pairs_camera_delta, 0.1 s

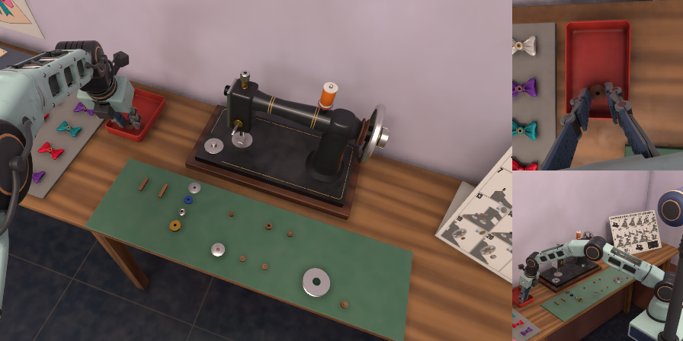R -327 -127 914, -4 26 96, 100 9 2, 26. Base. Camera 750, 6 -54 -84

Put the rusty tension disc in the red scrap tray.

position x=+0 y=+2 z=+2 grip=-26 | base forward=+0 left=+0 turn_left=+0.0
